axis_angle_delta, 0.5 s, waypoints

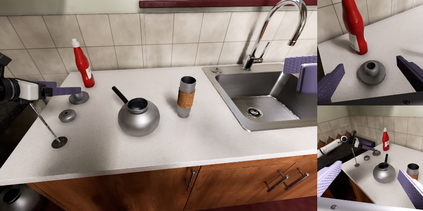R 278 -212 336, 62 72 -32, 66 -70 -29, 128. L 702 263 88, 73 -45 -51, -51 -86 3, 118. Base. Camera 153 -16 417, 74 -14 -66, -18 -98 0

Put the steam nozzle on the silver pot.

right position: 0.0 0.0 0.0; rotation: 0.29 -0.28 0.92 0.1
left position: 3.1 -1.9 -6.9; rotation: 0.79 0.54 0.27 3.7
base: 0.0 0.0 0.0
